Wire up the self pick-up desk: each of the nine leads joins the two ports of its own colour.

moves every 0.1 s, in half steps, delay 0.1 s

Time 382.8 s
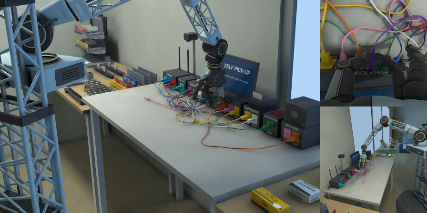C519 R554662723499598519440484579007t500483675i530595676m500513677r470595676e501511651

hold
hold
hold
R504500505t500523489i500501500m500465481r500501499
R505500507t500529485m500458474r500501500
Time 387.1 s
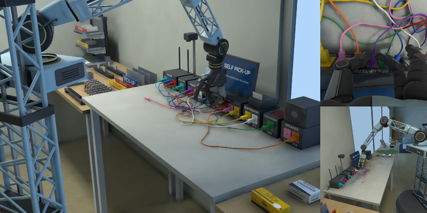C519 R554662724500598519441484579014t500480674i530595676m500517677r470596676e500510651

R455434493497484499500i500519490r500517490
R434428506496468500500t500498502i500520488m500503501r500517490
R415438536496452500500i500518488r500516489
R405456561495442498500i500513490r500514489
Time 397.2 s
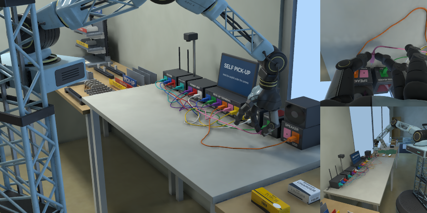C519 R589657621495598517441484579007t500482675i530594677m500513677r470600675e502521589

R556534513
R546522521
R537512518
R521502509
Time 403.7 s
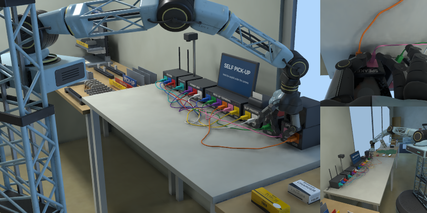C519 R607662629496599516441484579012t500482675i530595676m500517678r470595676e509540601

Rt500495500m500502499
Rt500495500
R497496499
R489480493t500495501
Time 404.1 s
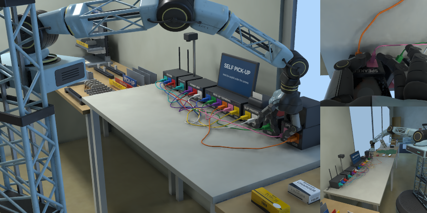C519 R607662629496599516441484579015t500480674i530595676m500518677r470595676e509540601

R479460489
R461438493t500498501i500507497m500501500r500507497
R447430511499502498500t500501501i500518490m500502501r500518490
R439438548i500520489r500520489
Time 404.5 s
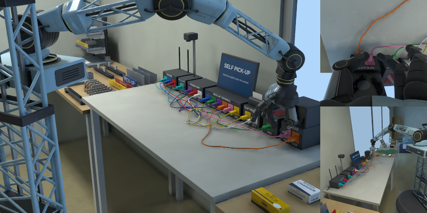C519 R600651628497599516442485580020t500476675i530601673m500519677r470601673e505525596

R438454585497502497500i500519487r500518488
R440470608497502497500i500513490r500513490
R441478612497504497500i500510492r500509492
R441484610499504496500
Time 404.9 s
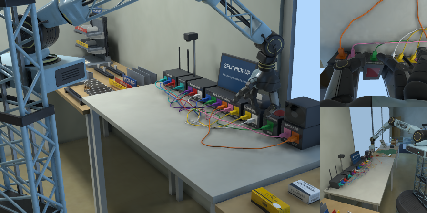C519 R588644647500599514443489581019t500477675i530621660m500520678r470621660e500508605

R441488612498504494500t500499500r500504497
R441494612496504495500i500501499
R441496612496504495500
R441502612496504495500
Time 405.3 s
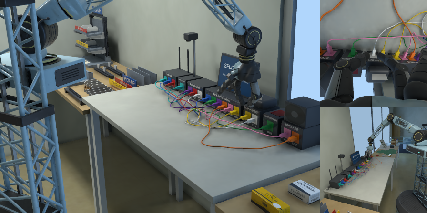C519 R577643669505599512445493583020t500477675i530624657m500520678r470625657e497498620

R443504609496504495500
R441508612496504495500
R441512610496502495500
R443520609498502494500
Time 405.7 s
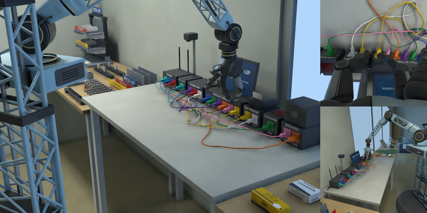C519 R565644692508599509447497585020t500477676i530624657m500520678r470625657e493493639

R447524603499502496500
R455536585499502496500
R465544566
R480548537499502498500
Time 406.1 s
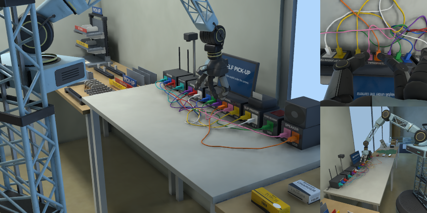C519 R556651710511599507448499586020t500477675i530624657m500520678r470625657e491495656

R491542516
R499526503
hold
hold
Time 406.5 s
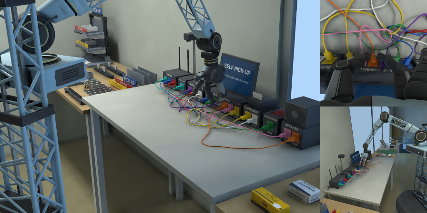C519 R555657712512599507449500586020t500477675i530624657m500520678r470625657e492498660

R499502498
R503510501
R507518502503500501500
R509524501505498502500
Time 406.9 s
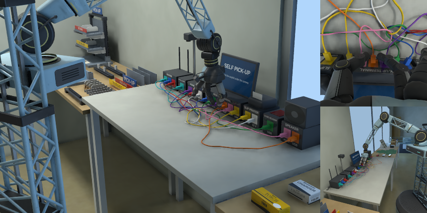C519 R555659712511599508449499586020t500477675i530624657m500520678r470625657e493500660

R510524498506498504500
R507522502505500502500
R503520503503500501500
R499512503503500501500
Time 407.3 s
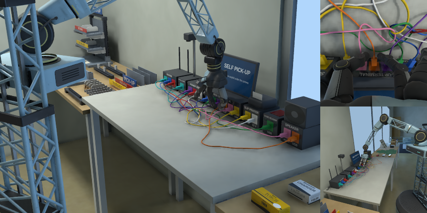C519 R557664712509599511449496586020t500477675i530624657m500520678r470625657e496505657

R500504500
Rt500500501
hold
hold
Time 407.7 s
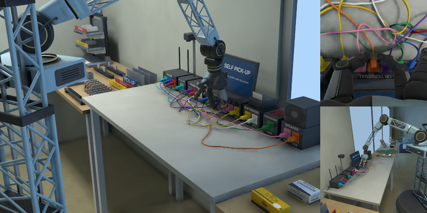C519 R557664712509599511449495586019t500477676i530624657m500520678r470625657e497506656

hold
hold
R502500499
hold
hold
Rt500498500
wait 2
Rt500503500m500497500
Rt500504500m500495500
hold
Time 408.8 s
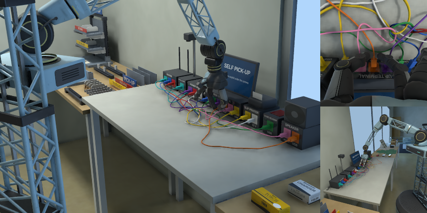C519 R557664712509599511449495586015t500480676i530624657m500518678r470625657e497506656

Rt500504500m500495500
Rt500504500m500495500
Rt500504500m500495500
Rt500504500m500499500
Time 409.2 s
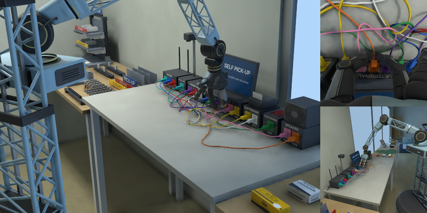C519 R557664712509599512449495586006t500484676i530624657m500514678r470625657e497506656

R500500500t500504500
Rt500504500
Rt500504500
Rt500502499m500494498
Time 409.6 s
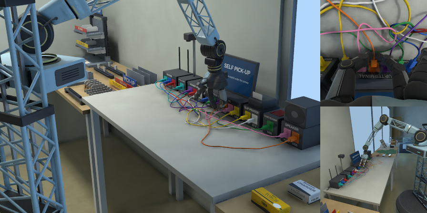C519 R557664712509599511449495586004t500487676i530624657m500514679r470625657e497506656

Rt500506497i500495504m500486495r500496503
Rt500510495i500493506m500481492r500492507
Ri500492506m500481492r500492507
R500500500i500492506r500492506
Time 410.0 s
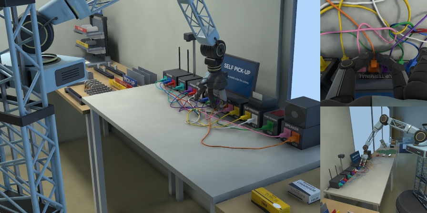C519 R557664712509599511449495586001t500488675i530619662m500512678r470619662e497506656

Rt500511495i500492506r500492506
Ri500492505m500481491r500492505
Ri500492505r500492505
Ri500492505r500492505
